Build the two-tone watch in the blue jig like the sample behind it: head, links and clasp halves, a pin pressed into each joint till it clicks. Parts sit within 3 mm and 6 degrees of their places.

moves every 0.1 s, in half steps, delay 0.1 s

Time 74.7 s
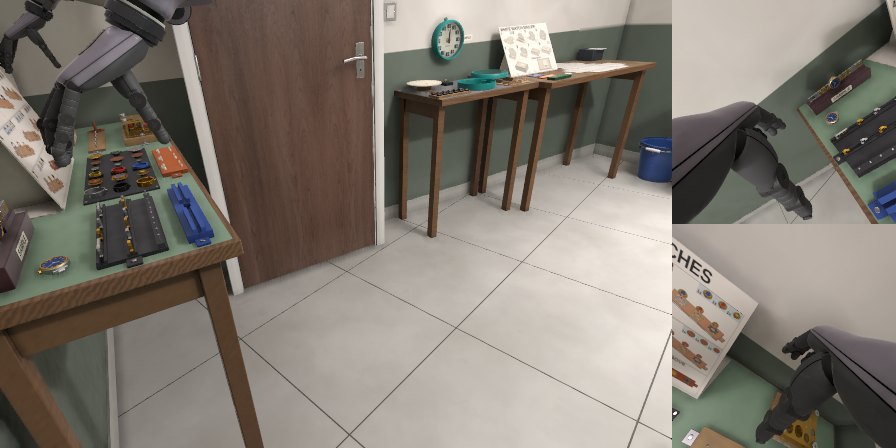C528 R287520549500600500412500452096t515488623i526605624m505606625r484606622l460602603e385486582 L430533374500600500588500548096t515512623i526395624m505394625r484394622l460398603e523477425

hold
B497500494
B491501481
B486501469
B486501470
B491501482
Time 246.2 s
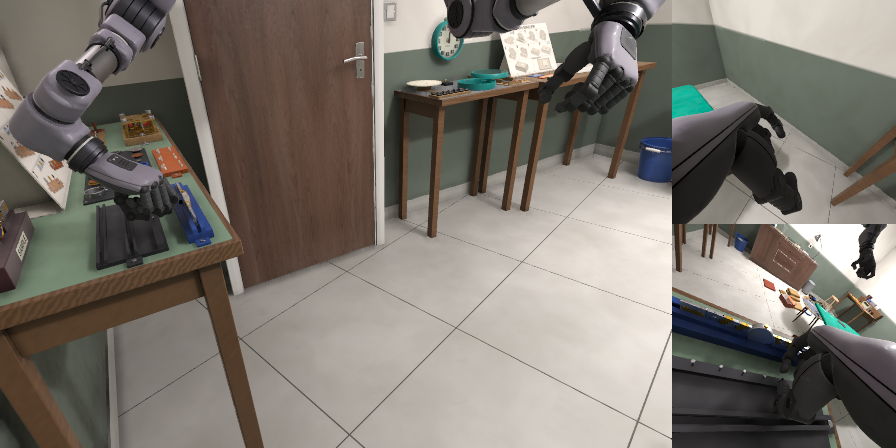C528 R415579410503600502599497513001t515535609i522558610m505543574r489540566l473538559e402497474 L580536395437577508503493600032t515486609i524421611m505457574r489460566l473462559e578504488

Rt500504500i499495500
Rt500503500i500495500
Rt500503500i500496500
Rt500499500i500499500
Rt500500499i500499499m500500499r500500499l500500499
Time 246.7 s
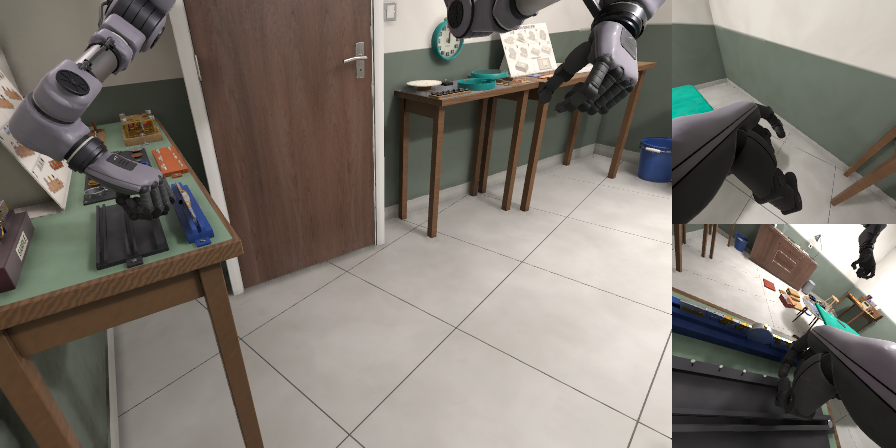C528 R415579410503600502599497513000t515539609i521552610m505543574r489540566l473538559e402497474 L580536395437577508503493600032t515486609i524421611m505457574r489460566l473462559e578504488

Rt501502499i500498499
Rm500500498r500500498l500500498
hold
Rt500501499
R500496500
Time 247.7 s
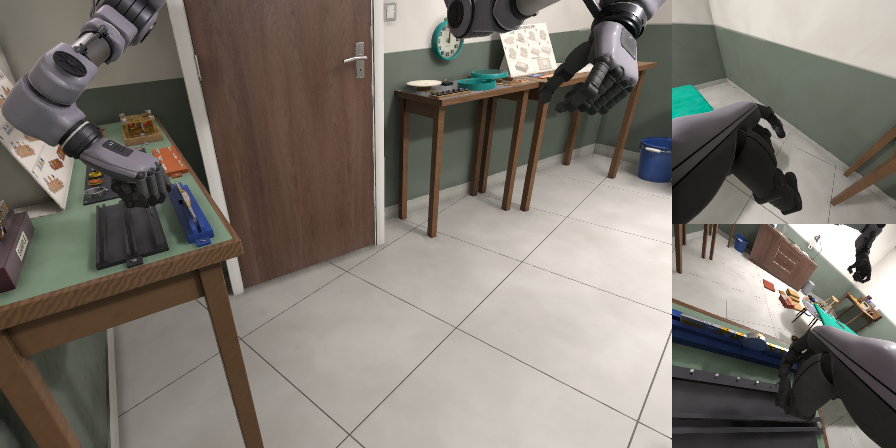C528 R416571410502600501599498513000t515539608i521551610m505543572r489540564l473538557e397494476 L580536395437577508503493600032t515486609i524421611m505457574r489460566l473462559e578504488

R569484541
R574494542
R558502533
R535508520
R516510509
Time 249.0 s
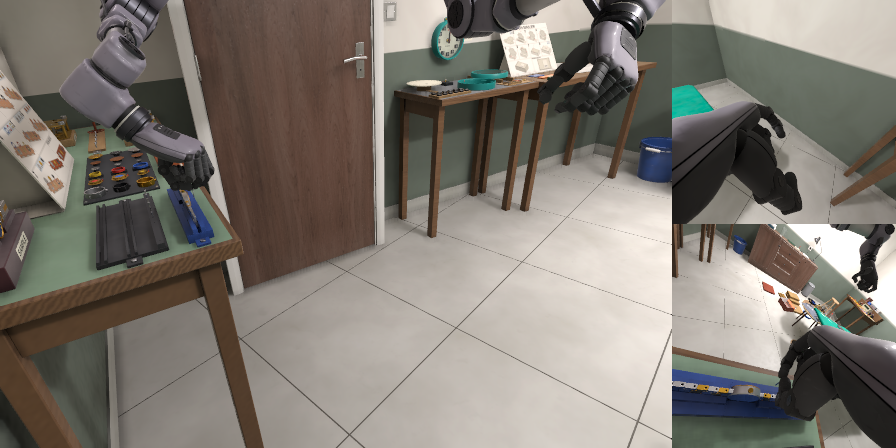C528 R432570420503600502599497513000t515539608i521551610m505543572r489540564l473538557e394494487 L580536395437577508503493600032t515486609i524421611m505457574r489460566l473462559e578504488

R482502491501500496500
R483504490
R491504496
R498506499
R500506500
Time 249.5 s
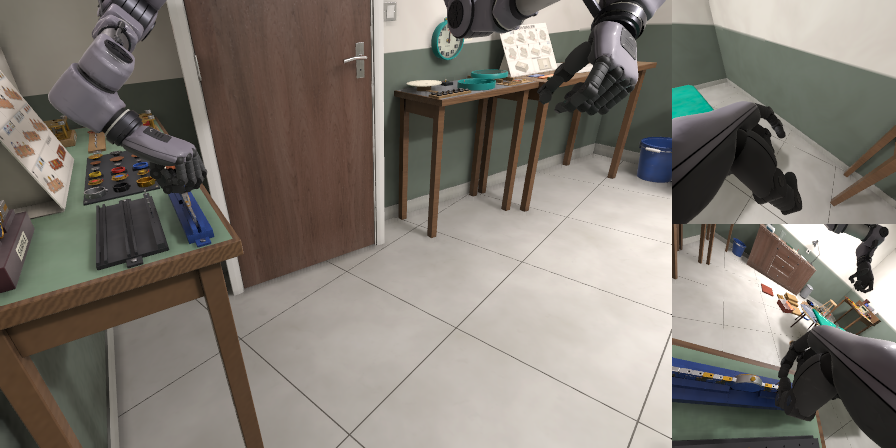C528 R430570419505600502599495513000t515539608i521551610m505543572r489540564l473538557e394494485 L580536395437577508503493600032t515486609i524421611m505457574r489460566l473462559e578504488

R500506500
R500506500
R500504500
hold
hold
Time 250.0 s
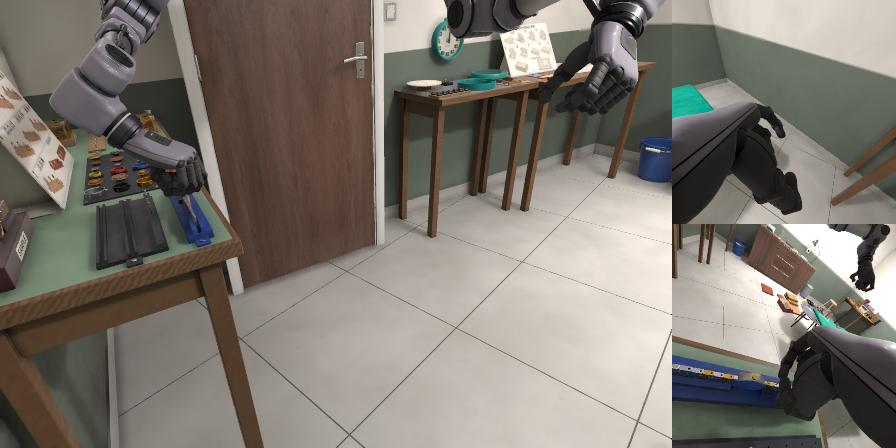C528 R430572419505600502599495513000t515539608i521551610m505543572r489540564l473538557e395495485 L580536395437577508503493600032t515486609i524421611m505457574r489460566l473462559e578504488

R500504500
R499506502502500501500
R500504500505500504500
R500500500509500504500
R501500498511500505500
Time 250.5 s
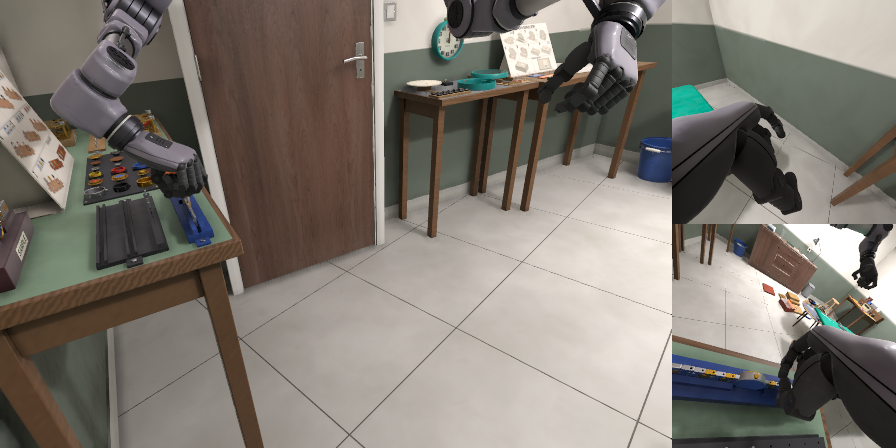C528 R429572419503600504599496513000t515539608i521551610m505543572r489540564l473538557e396496485 L580536395437577508503493600032t515486609i524421611m505457574r489460566l473462559e578504488

R501500498511500505500
hold
hold
hold
hold
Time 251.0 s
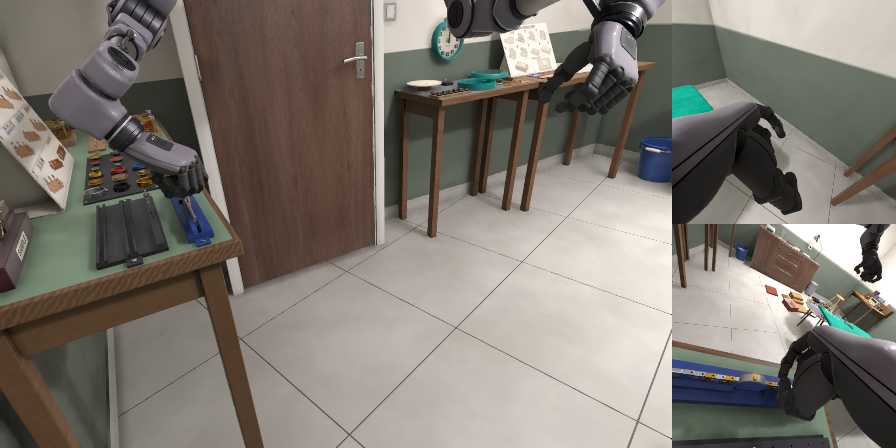C528 R429572419500599510599498512000t515539608i521551610m505543572r489540564l473538557e399498483 L580536395437577508503493600032t515486609i524421611m505457574r489460566l473462559e578504488

Rt501502500i500498498m500500499
R500502500t501503500i500497498m500500498r500500498l500501498
R498508499m500500497r500500497
R500512500i500496497m500500497l500500498
Rt501503499i500495497m500500497r500501498l500501498
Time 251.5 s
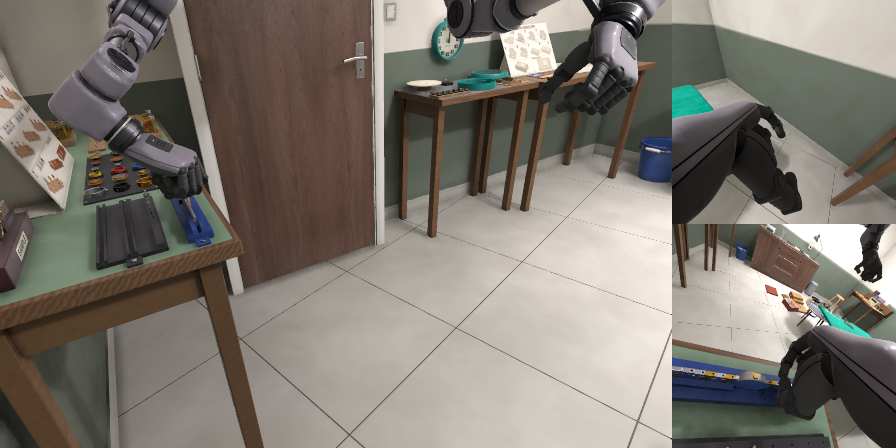C528 R429573419500599510599498512000t515540608i521551610m505543569r489540561l473539556e399498483 L580535395437577508503493600032t515486609i524421611m505457574r489460566l473462559e578504488

Rr500501498
Rm500501498
Rt500503500m500501499
R500508503
R500510503m500500501
Rr500500501l500499500
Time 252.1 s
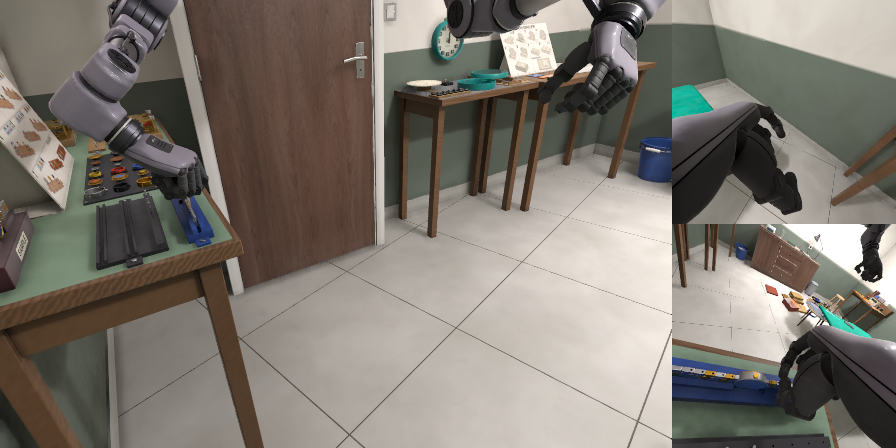C528 R429573419500599510599498512000t515540607i521551609m505544566r488541559l472539554e400499483 L580536395437577508503493600032t515486609i524421611m505457574r489460566l473462559e578504488

hold
Rt501503499
Rt501502499i500496497m500500499r500500499
hold
Rl500501499
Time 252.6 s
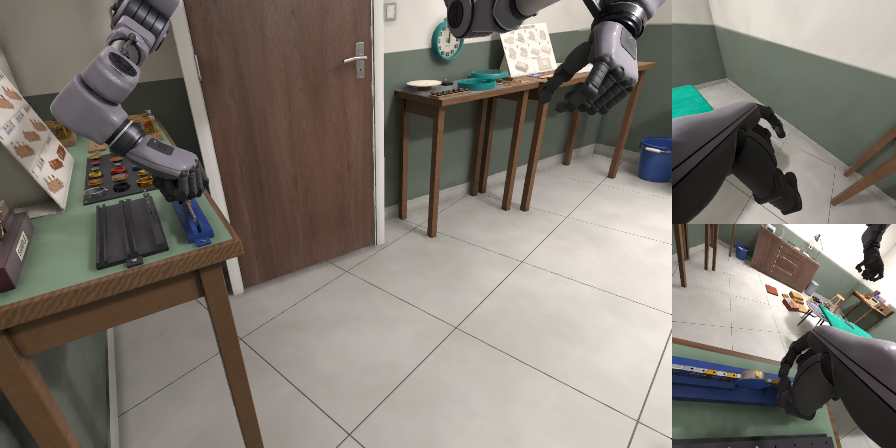C528 R429574419500599510599498512000t515540608i521551610m505544567r488541560l473539554e400499483 L580536395437577508503493600032t515486609i524421611m505457574r489460566l473462559e578504488

R500498500
Rt501502500i500497498
R500498500t500501500i500499499l500499501
R501498498t500499500i500501500
hold
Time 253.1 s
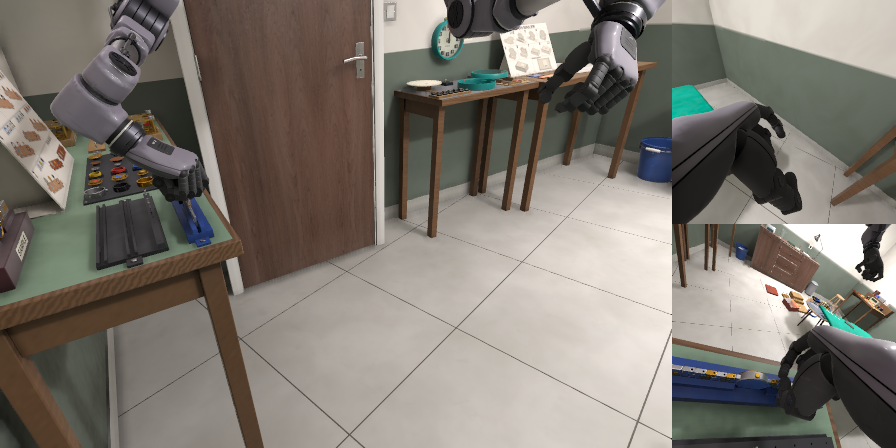C528 R429574419500599510599498512000t515540608i521551610m505544566r488541559l473539553e400499483 L580536395437577508503493600032t515486609i524421611m505457574r489460566l473462559e578504488

Rt500498500i500501500
Rt500498500i500502500
Rt500497500i500504500
Rt500495500i501508499m500500502r500499502l500500501
Ri501507500m500499505r500499504l500499503
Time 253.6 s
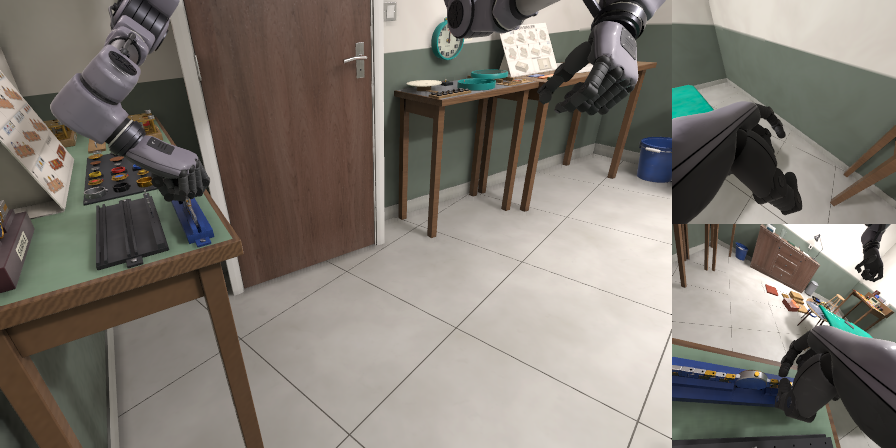C528 R429574419500599510599498512000t515537608i521554610m505544566r488541559l473538554e400499483 L580536395437577508503493600032t515486609i524421611m505457574r489460566l473462559e578504488

Ri500503500m500500506r500499505l500499504
R497500500m500500505r500500504l500500504
R490496497494500498500m500500503r500500503
R485494494488500496500t501500500m500500502l500500501
R483498493487500498500
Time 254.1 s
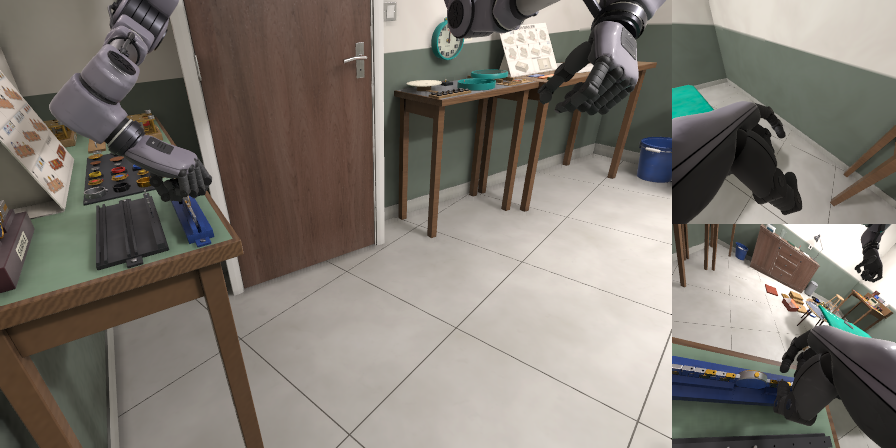C528 R429574418501600509599498512004t515533608i522560609m505544573r489540565l473538559e399498483 L580535395437577508503493600032t515486609i524421611m505457574r489460566l473462559e578504488

R488504493490500497500
R492510497
R497514500
R500516500
R500518500
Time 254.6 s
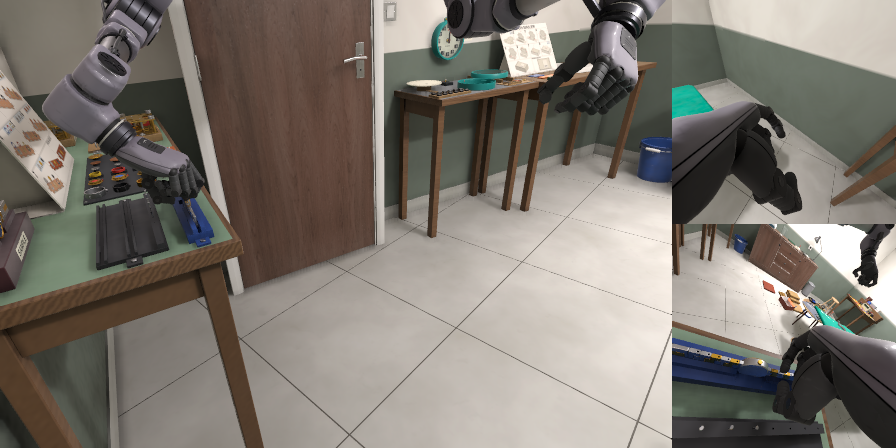C528 R426575417503600502599497513003t516533608i522559608m505544574r489540566l473538559e397496484 L580536395437577508503493600032t515486609i524421611m505457574r489460566l473462559e578504488

R499516502i500502503
hold
Ri500503504
Ri500504504
hold
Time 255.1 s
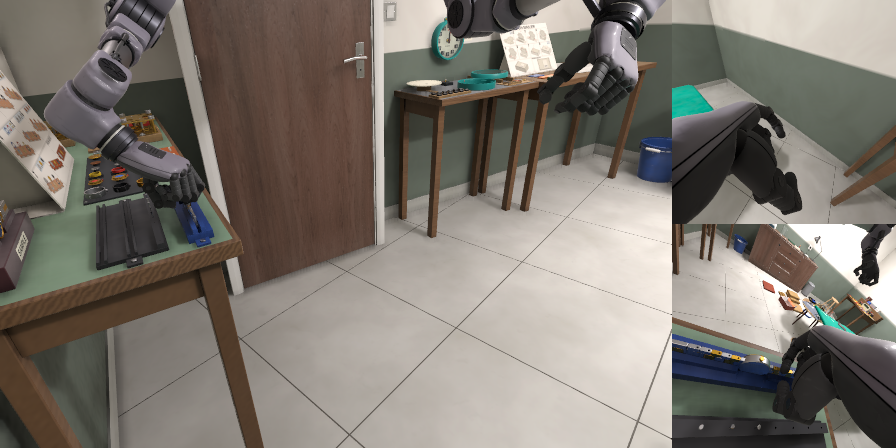C528 R426576417503600502599497513003t516533608i522558608m505544574r489540566l473538559e398497483 L580536395437577508503493600032t515486609i524421611m505457574r489460566l473462559e578504488

R499504502i500504504
R493492502i500504504
R482480501i500504504
R457482498i500502501
R435492494i500498498
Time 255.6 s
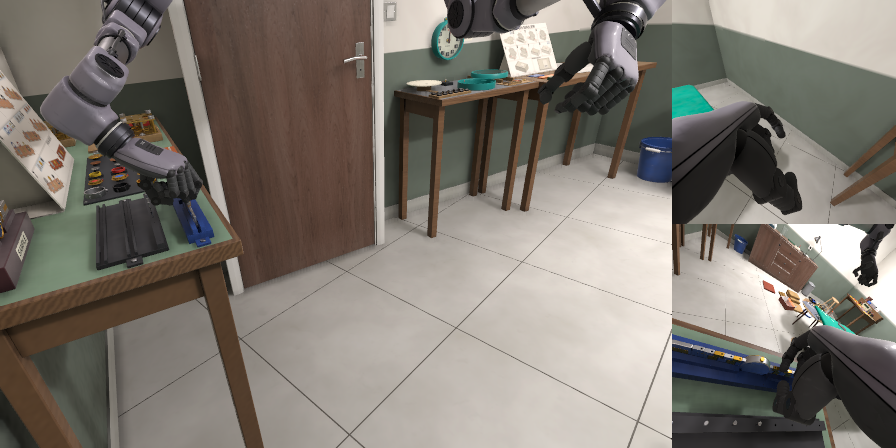C528 R424574417503600502599497513005t516533608i522562612m505544574r489540566l473538559e396495483 L580536395437577508503493600032t515486609i524421611m505457574r489460566l473462559e578504488

R441506496
R461518499i500498498
R484526501
R496528499
R500518500
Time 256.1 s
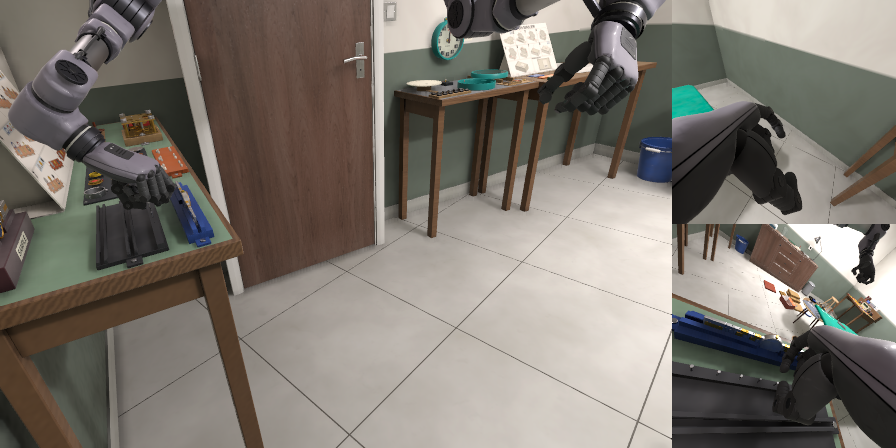C528 R412576416503600502599497513004t516533608i522560610m505544574r489540566l473538559e395493480 L580536395437577508503493600032t515486609i524421611m505457574r489460566l473462559e578504488

hold
hold
hold
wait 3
Rt500503500i500496500
Rt500504500i500495500
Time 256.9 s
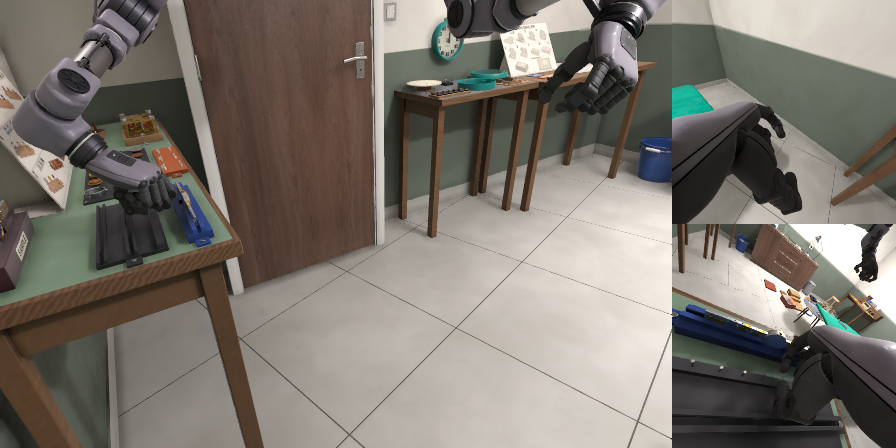C528 R412579416503600502599497513004t516533608i522560610m505544574r489540566l473538559e397495479 L580536395437577508503493600032t515486609i524421611m505457574r489460566l473462559e578504488

Ri500495500
Rt500503500i500495500
Rt500503500i500495500
Rt500503500
Rt500504500
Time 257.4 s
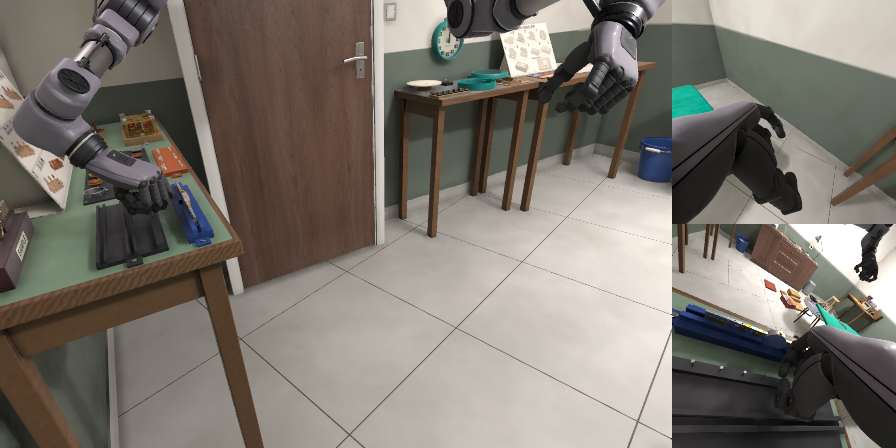C528 R412579416503600502599497513000t516538608i521552610m505544574r489540566l473538559e397495479 L580536395437577508503493600032t515486609i524421611m505457574r489460566l473462559e578504488

Rt500500499i500498499
Rm500500499r500500499l500500499
Rm500500498
Rt500501500r500500498l500500499
Rl500500499
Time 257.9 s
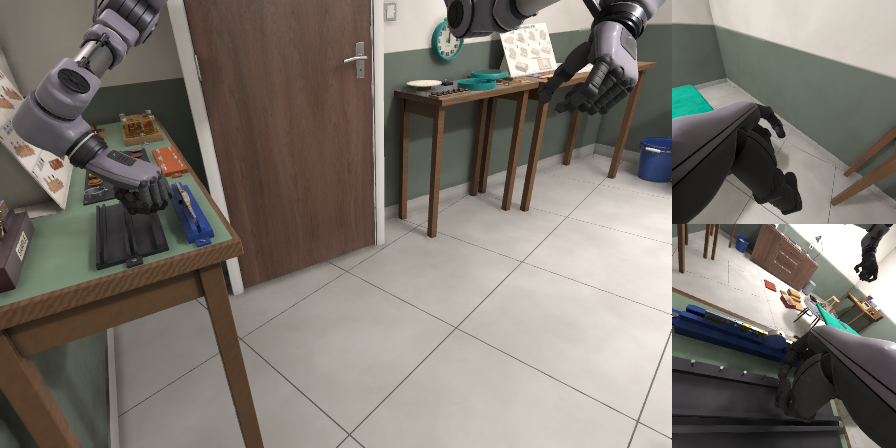C528 R412579416503600502599497513000t515538608i521550609m505544573r489540565l473538558e397495479 L580536395437577508503493600032t515486609i524421611m505457574r489460566l473462559e578504488

R498494499
R498484499
R500466500
R503450502
R526450509
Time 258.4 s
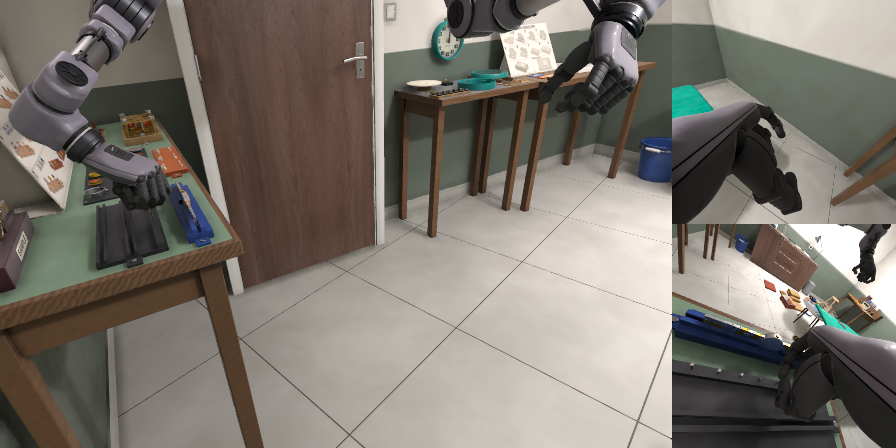C528 R412575416503600502599497513000t515538608i521550610m505544572r489540564l473538558e394492480 L580536395437577508503493600032t515486609i524421611m505457574r489460566l473462559e578504488

R562466521
R581486528
R577496527
R557504520
R532514511
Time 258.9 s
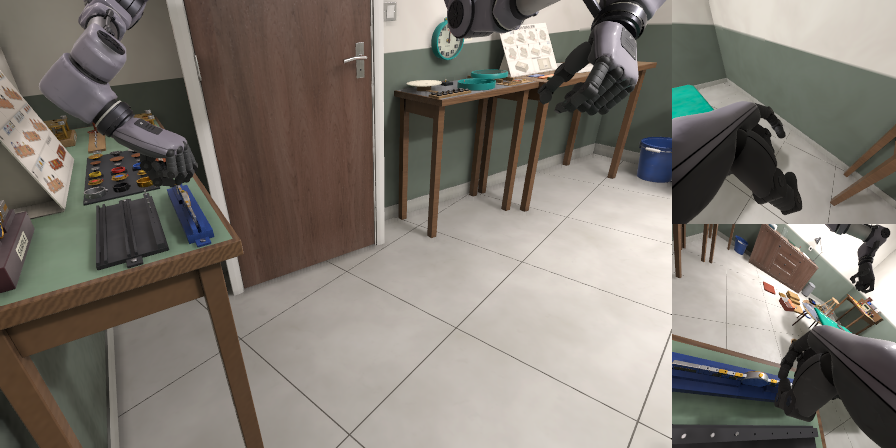C528 R427567421502600502599497513000t515538608i521550610m505544572r489540564l473538557e389488487 L580536395437577508503493600032t515486609i524421611m505457574r489460566l473462559e578504488

R514516505
hold
hold
hold
hold
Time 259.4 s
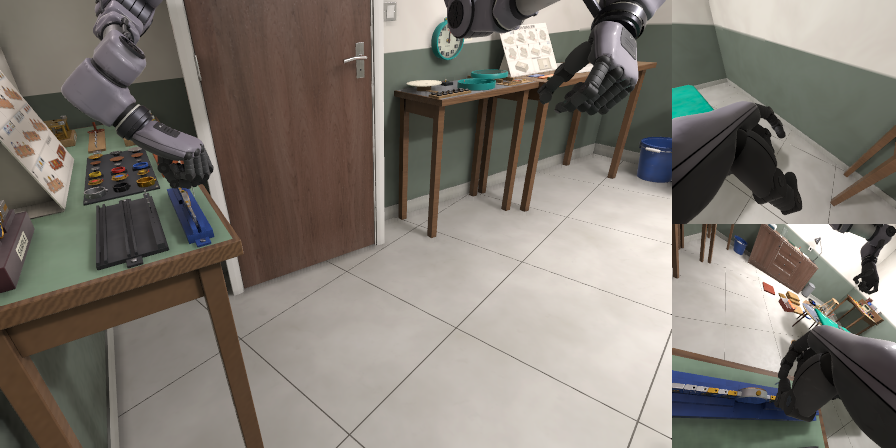C528 R431569423503600502599497513000t515538608i521550610m505544572r489540564l473538557e391492489 L580536395437577508503493600032t515486609i524421611m505457574r489460566l473462559e578504488

hold
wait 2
R489502495496500505500
R482504491496500509500
R484504491496500509500
R492504494
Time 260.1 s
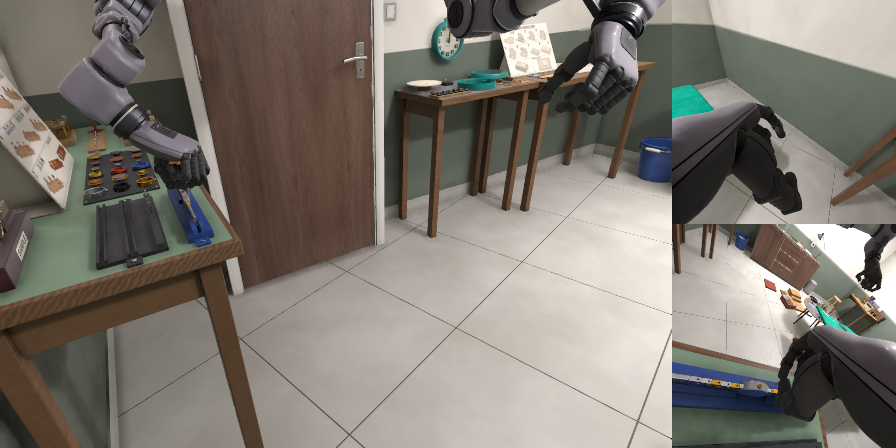C528 R429570422499600500599501513000t515538608i521550610m505544572r489540564l473538557e391491489 L580536395437577508503493600032t515486609i524421611m505457574r489460566l473462559e578504488

R497504498
R500506500
R500506500
R500506500
R500504500
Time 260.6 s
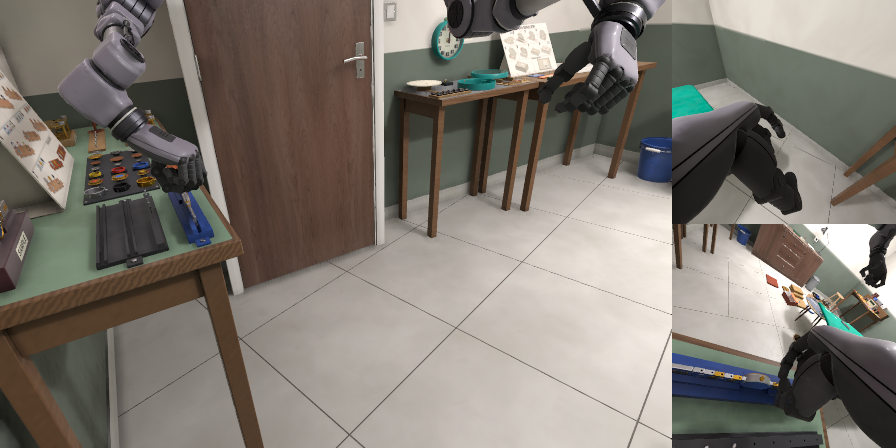C528 R428571421498600499599503513000t515538608i521550610m505544572r489540564l473538557e392492489 L580536395437577508503493600032t515486609i524421611m505457574r489460566l473462559e578504488

hold
hold
hold
R500502500t501503499i500498499m500500498r500501499l500501499
R500506500t501504498i500497498m500500497r500501498l500501498
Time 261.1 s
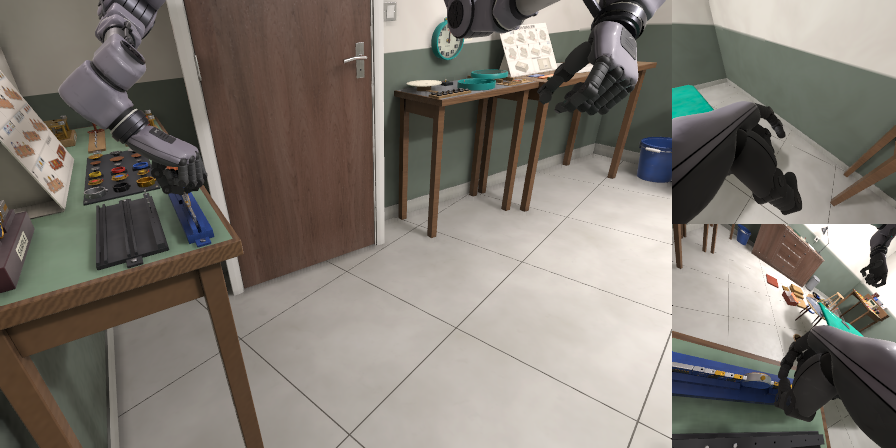C528 R428572421497600499599503513000t515538608i521550610m505544572r489540564l473538557e392493489 L580536395437577508503493600032t515486609i524421611m505457574r489460566l473462559e578504488

R500508500m500500497r500500497l500500498
R500508500m500500497r500500497l500500498
R499508502i500496498m500500497l500501498
R499510502t501504498r500501498
Rm500500498l500501499
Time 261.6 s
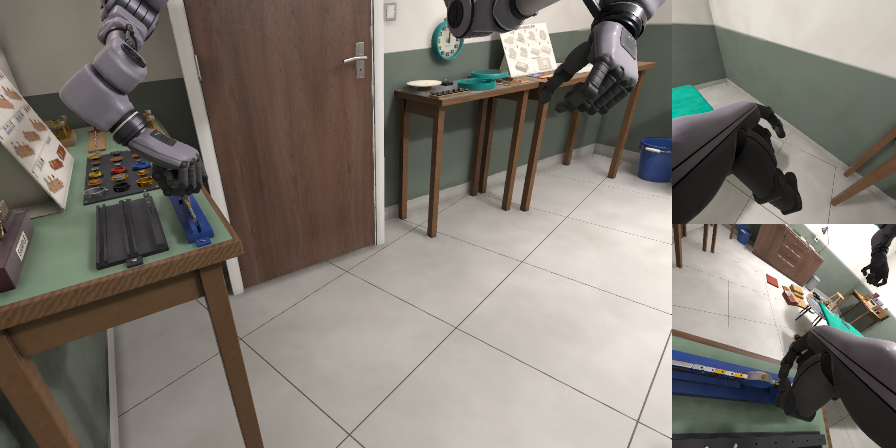C528 R428573421498600499599503513000t515539608i521550609m505544567r488541560l473539554e393494489 L580536395437577508503493600032t515486609i524421611m505457574r489460566l473462559e578504488

hold
R500502500
Rl500500499
Rt501503499i500497499
Rt500501500i500499500l500500501
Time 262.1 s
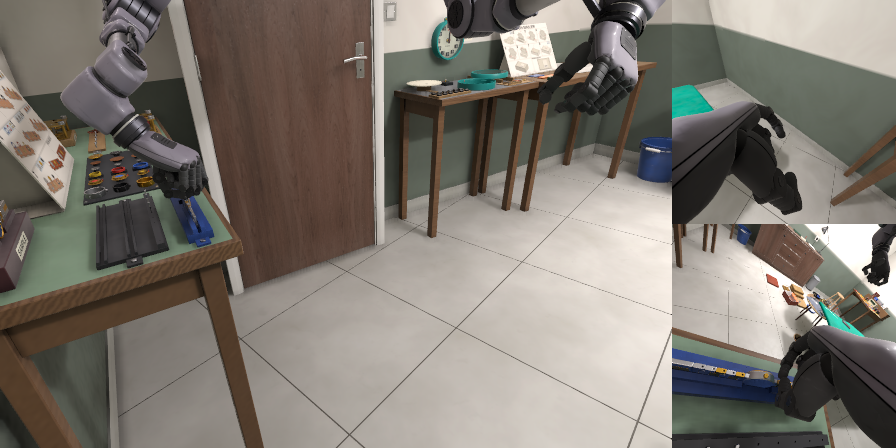C528 R428574421498600499599503513000t515539608i521550609m505544566r488542559l472540553e394495489 L580536395437577508503493600032t515486609i524421611m505457574r489460566l473462559e578504488

Rt500499500i500501500l500500501
hold
Rt500499500i500502500
Rt500498500
Rt500496500i500504500m500500501
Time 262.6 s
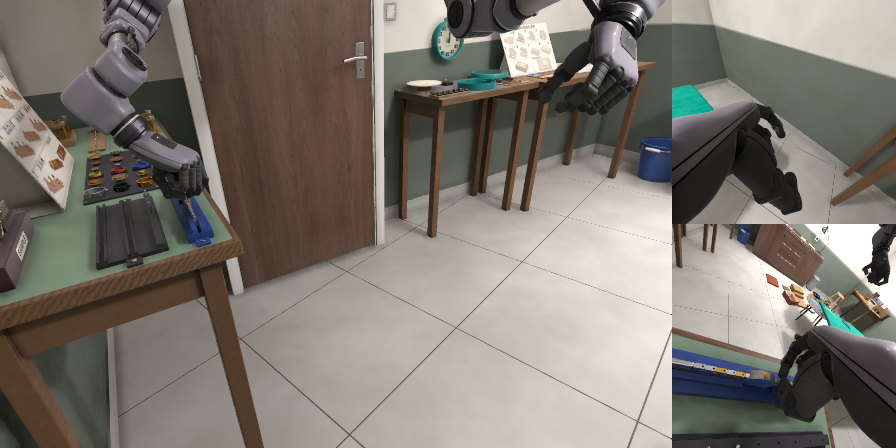C528 R428574421497600499599503513000t515538608i521552610m505544566r488542559l472540554e394495489 L580536395437577508503493600032t515486609i524421611m505457574r489460566l473462559e578504488

Rt500494500i501508500m500500504r500499504l500499503
Rt500496500m500500506r500499505l500499504
Rt500499500m500500506r500499505l500499504
R498500499m500500504r500499504l500499503
R492496497502500497500
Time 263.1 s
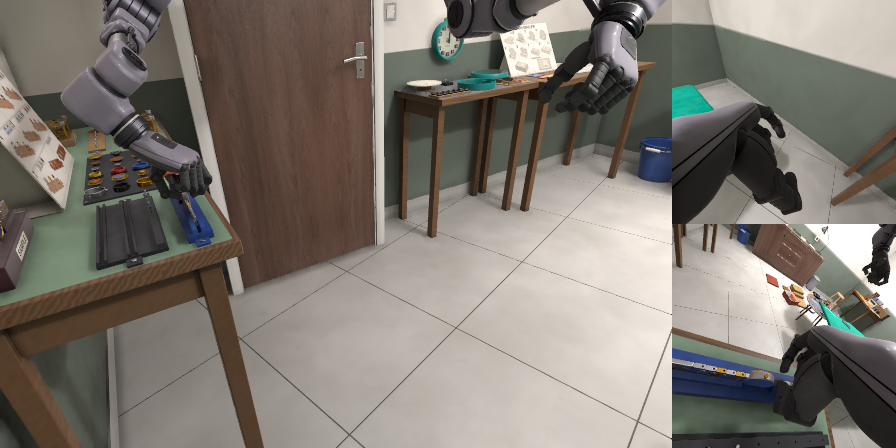C528 R428574421498600499599503513004t515532608i522560610m505544572r489540564l473538558e394495489 L580536395437577508503493600032t515486609i524421611m505457574r489460566l473462559e578504488

R486492492504500495500m500500501
R483496490502500494500m500500501
R486502492503500492500
R492510497
R497514498
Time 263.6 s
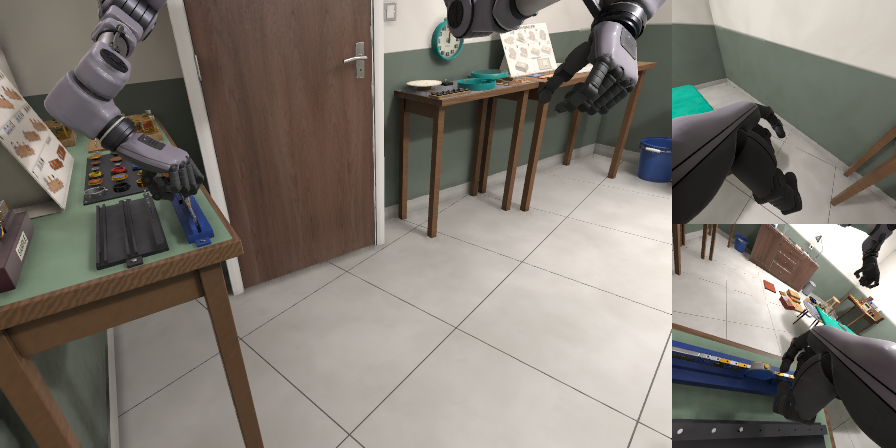C528 R425574419503600502599497513004t515533608i522560609m505544574r489540566l473538559e394494486 L580536395437577508503493600032t515486609i524421611m505457574r489460566l473462559e578504488

R500518500
R497520500
R496518502i500501504
Ri500502506
hold
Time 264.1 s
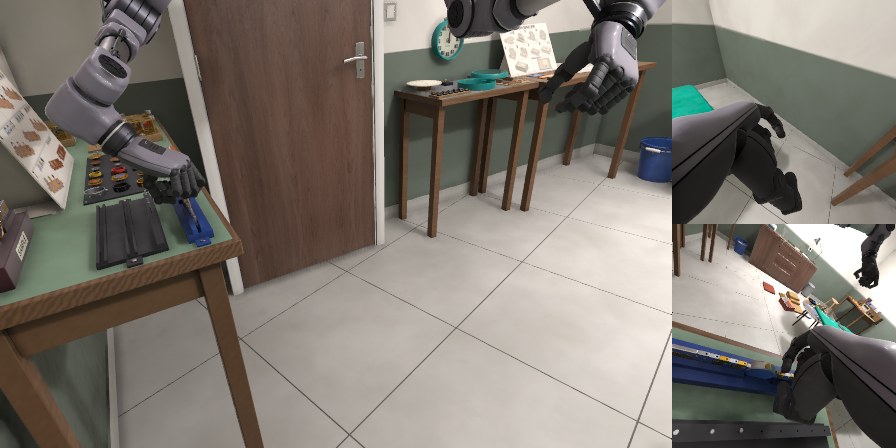C528 R425575419504600502599496513003t515533608i522558605m505544574r489540566l473538559e396495485 L580536395437577508503493600032t515486609i524421611m505457574r489460566l473462559e578504488

Ri500503506
Ri500502505
hold
R497508500i500503505
R496492499499502504500
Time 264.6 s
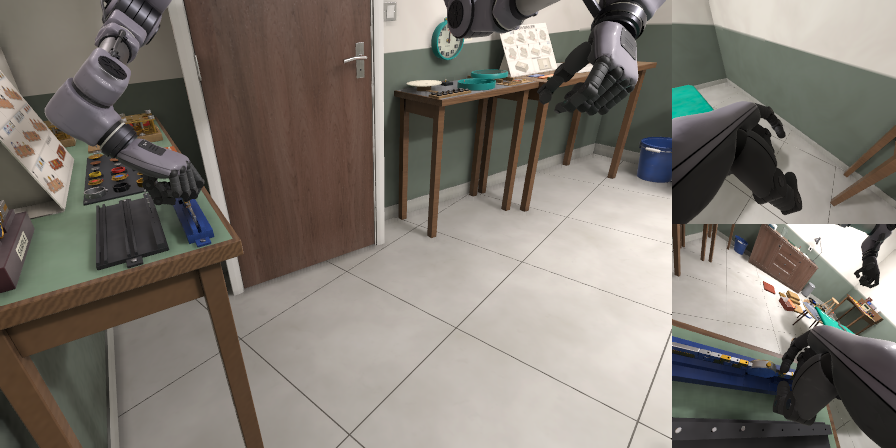C528 R425576419503600502599496513003t515533608i522559609m505544574r489540566l473538559e396496485 L580536395437577508503493600032t515486609i524421611m505457574r489460566l473462559e578504488

R494476501500510507500
R494474501501528513500i500501501
R492482501503544520500i500498497
R488490503503556522500
R488492506502564521500i500499497
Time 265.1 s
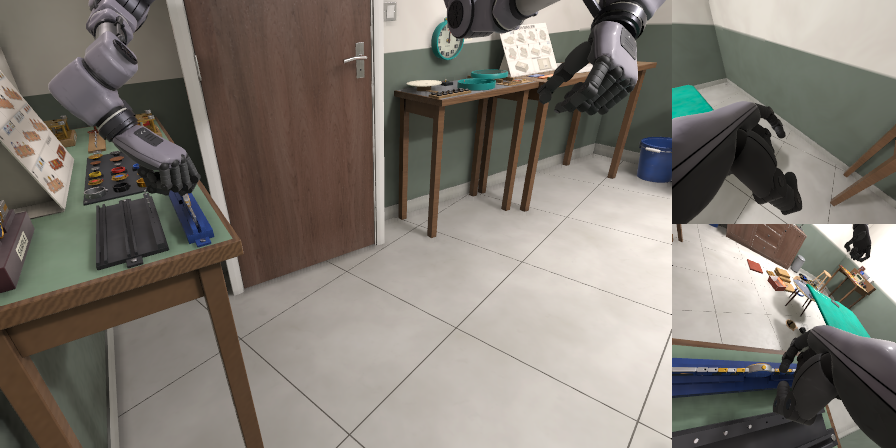C528 R423571419492600504599509488004t515533608i522560611m505544574r489540566l473538559e389489489 L580535395437577508503493600032t515486609i524421611m505457574r489460566l473462559e578504488

R488494509501566516500
R489494512499564512500
R488494516497562508500
R486496519498560506500
R482498521498558503500
